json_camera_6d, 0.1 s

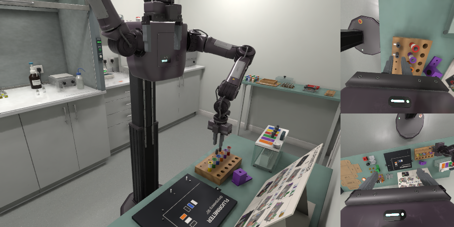R -22 -209 647, -1 92 38, 74 -25 63, 110. L 245 154 1061, -1 92 38, 74 26 -62, 22. Base. Camera 639, 2 -92 -38
{"right": {"position": [-0.022, -0.209, 0.647], "rotation": [-0.678, -0.291, 0.676, 0.735, -0.249, 0.630], "gripper": 0.110}, "left": {"position": [0.245, 0.154, 1.061], "rotation": [0.670, -0.279, 0.688, 0.743, 0.262, -0.616], "gripper": 0.022}, "base": [0.000, 0.000, 0.000]}

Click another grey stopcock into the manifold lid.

{"right": {"position": [-0.021, -0.209, 0.647], "rotation": [-0.678, -0.290, 0.676, 0.735, -0.249, 0.630], "gripper": 0.110}, "left": {"position": [0.245, 0.175, 1.070], "rotation": [0.669, -0.272, 0.691, 0.743, 0.265, -0.615], "gripper": 0.022}, "base": [0.000, 0.000, 0.000]}
